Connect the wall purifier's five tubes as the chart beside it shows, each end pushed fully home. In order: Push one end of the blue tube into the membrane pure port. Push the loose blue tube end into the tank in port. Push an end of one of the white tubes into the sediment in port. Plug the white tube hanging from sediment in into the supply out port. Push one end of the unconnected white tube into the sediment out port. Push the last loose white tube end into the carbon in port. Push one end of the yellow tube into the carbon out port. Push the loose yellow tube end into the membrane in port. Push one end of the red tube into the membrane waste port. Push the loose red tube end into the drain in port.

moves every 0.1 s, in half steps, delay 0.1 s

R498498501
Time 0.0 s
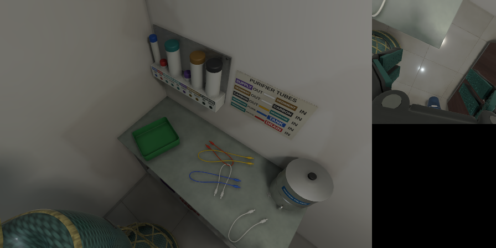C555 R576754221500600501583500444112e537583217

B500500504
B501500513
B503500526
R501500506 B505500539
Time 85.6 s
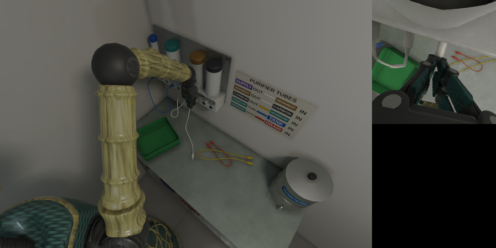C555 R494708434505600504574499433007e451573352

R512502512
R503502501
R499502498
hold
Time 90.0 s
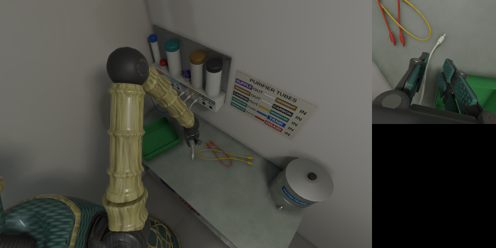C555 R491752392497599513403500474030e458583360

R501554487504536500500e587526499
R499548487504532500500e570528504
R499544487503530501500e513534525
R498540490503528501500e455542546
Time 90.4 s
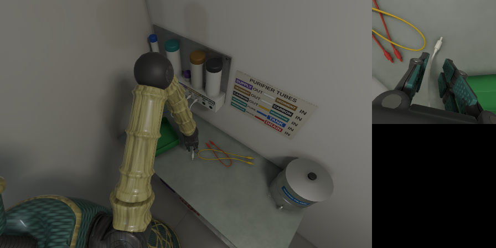C555 R491763389500599516400500499030e470589363

R498538495504526498500e429548553
R498528496504520498500
R500520496502514499500
hold
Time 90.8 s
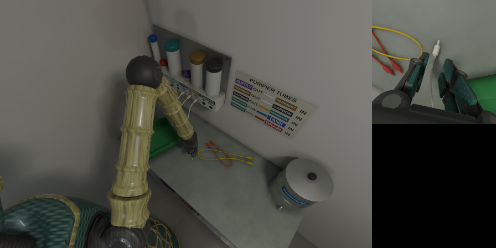C555 R491770388503598518401500514030e459597371

R500502500502502499500
hold
hold
hold
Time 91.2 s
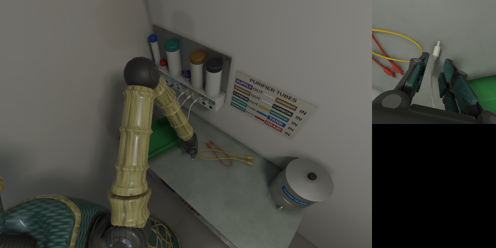C555 R491770388504598518401501515030e457598372

hold
R501500497
R501498497
hold
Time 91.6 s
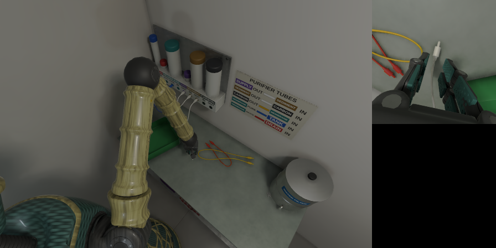C555 R491770388503598518401501515030e457598372

hold
hold
R497508503500498500500
R494518507
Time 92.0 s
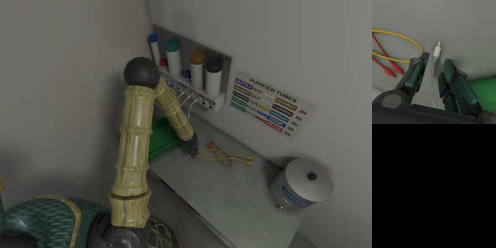C555 R491771388503598518401501515030e457599372

R496532511501496502500
R499540512503496501500
R502540510
R501534508
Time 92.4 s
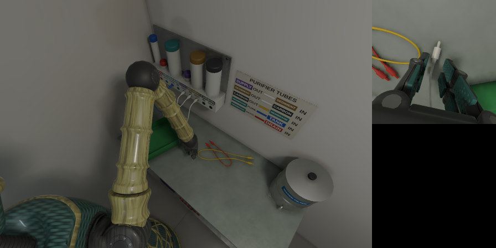C555 R491779390502598519401500513030e455607378

R500528504
R502522504
hold
R500502500
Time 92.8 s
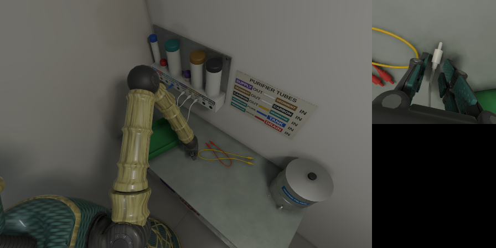C555 R492784391502598519401500513030e454612380

hold
hold
hold
hold
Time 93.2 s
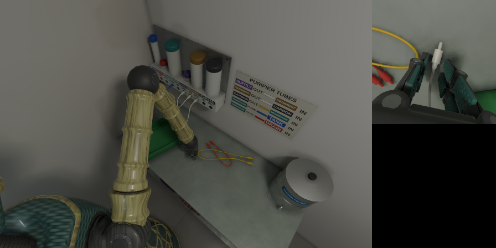C555 R491784391502598520401500513030e454612380

R498500501
hold
hold
hold
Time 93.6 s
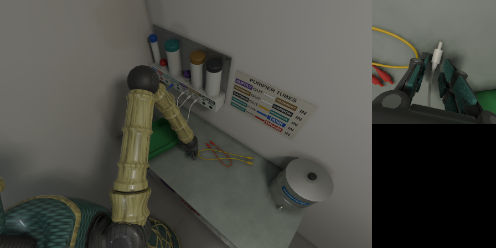C555 R491784391502598520401500513030e454612380

R498500501500500500470
hold
hold
hold
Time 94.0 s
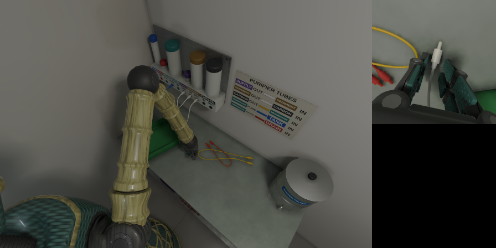C555 R491784391502598519401500513030e453613380

hold
hold
hold
hold
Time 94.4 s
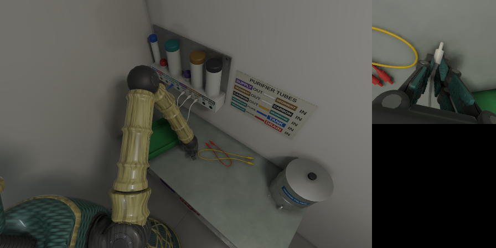C555 R491784391502598519401500513013e453613380

hold
hold
R500492500
R500482500
